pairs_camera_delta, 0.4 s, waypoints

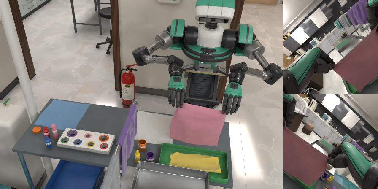R 177 49 1336, -1 98 19, -2 19 -98, 0, tips 16 42 125, 23 51 126, 4 49 127, -13 47 122, -28 49 109. L 383 76 1304, -16 96 21, 33 -15 93, 0, tips 14 -43 125, 21 -52 126, 4 -51 125, -13 -47 121, -27 -49 109. Base. Camera 1115, 1 -81 -59

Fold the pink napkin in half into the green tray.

R: position x=-11 y=+15 z=-20 rotation rx=-0.2 ry=+0.1 rz=+0.3 thumb thumb_x=+2 thumb_y=+19 thumb_z=-8 index index_x=-2 index_y=-11 index_z=-4 middle middle_x=+0 middle_y=-7 middle_z=-4 ring ring_x=+0 ring_y=+0 ring_z=+0 little little_x=+1 little_y=+1 little_z=+0 | L: position x=-7 y=+16 z=-20 rotation rx=-0.1 ry=-0.2 rz=-0.4 thumb thumb_x=+3 thumb_y=-19 thumb_z=-8 index index_x=-1 index_y=+14 index_z=-6 middle middle_x=+1 middle_y=+5 middle_z=-3 ring ring_x=+0 ring_y=-1 ring_z=+1 little little_x=+0 little_y=-1 little_z=+0 | base forward=+0 left=+0 turn_left=+0.0
